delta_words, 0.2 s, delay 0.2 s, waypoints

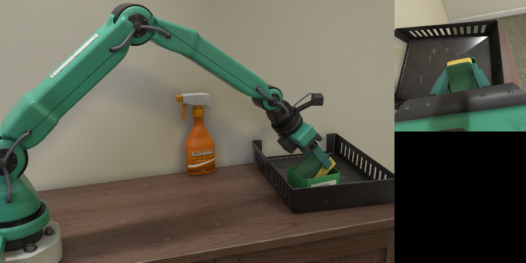R 274 437 1125, 59 77 23, 37 0 -93, 51. Camera 527, -1 30 95, 100 4 0

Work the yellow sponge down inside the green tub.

R left 4 down 8 near 1 tipaway 0 open 23
